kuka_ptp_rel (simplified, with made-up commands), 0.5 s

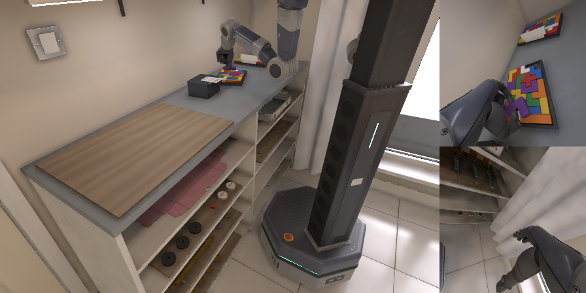R joints -24 17 143 51 25 -59 -136, 220 -331 625, -1 0 -100, 100 1 -1, 96, tips 15 -12 123, 21 106 124, 4 106 125, -13 107 122, -28 104 102. L joints 8 12 21 98 14 -77 -30, 477 334 948, 0 0 -100, -100 1 0, 7, tips 18 -31 107, 19 -61 108, 7 -45 63, -10 -42 56, -22 -42 51. Torso joints 718. Base. Camera -752 648 1327, 81 -17 -56, -23 -97 -4

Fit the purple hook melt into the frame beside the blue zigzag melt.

R: PTP_REL {A1 -0.01, A2 -0.01, A3 0.05, A4 0.02, A5 0.01, A6 -0.05, A7 -0.04}
L: PTP_REL {A1 -3.87, A2 13.45, A3 -6.11, A4 -21.72, A5 1.82, A6 5.98, A7 -8.56}
L: GRIP(0.0)
